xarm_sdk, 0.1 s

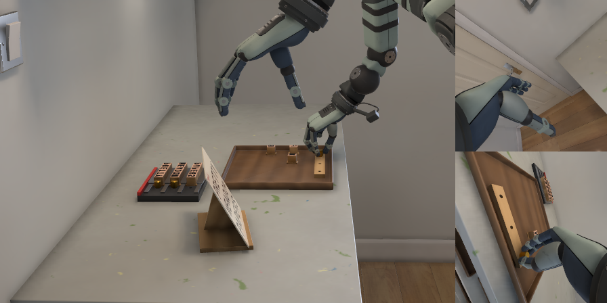R 281 -572 32, 3 -27 -96, 100 8 1, 10, tips 12 26 105, 21 47 106, 5 49 106, -8 34 55. L 520 212 329, 0 0 -100, -100 0 0, 81, tips 13 10 103, 18 -89 104, 3 -89 105, -11 -90 102. Base. Camera 642 1163 540, -8 -96 -28, -100 9 -4
right.set_servo_cartesian([281.2, -571.8, 32.0, 179.7, 15.7, 94.4])
right.set_gripper_position(102)
right.move_thumb(12.3, 25.7, 105.1)
right.move_index(20.7, 46.6, 106.2)
right.move_middle(5.2, 49.4, 105.7)
right.move_ring(-8.2, 33.6, 55.2)
left.set_servo_cartesian([520.3, 212.3, 328.8, 179.9, 0.0, -90.0])
left.set_gripper_position(850)
left.move_thumb(12.6, 10.3, 103.3)
left.move_index(17.7, -89.0, 104.3)
left.move_middle(3.4, -89.5, 105.3)
left.move_ring(-10.6, -90.1, 102.1)
base.move(0.0, 0.0, 0.0)

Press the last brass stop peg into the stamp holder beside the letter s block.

right.set_servo_cartesian([280.6, -572.0, 31.3, 179.8, 15.6, 94.4])
right.set_gripper_position(0)
right.move_thumb(13.8, 39.9, 101.1)
right.move_index(19.1, 43.3, 104.1)
right.move_middle(5.2, 47.2, 103.6)
right.move_ring(-8.2, 33.5, 54.8)
left.set_servo_cartesian([520.5, 212.0, 328.7, 179.9, 0.0, -90.0])
base.move(0.0, 0.1, 0.0)
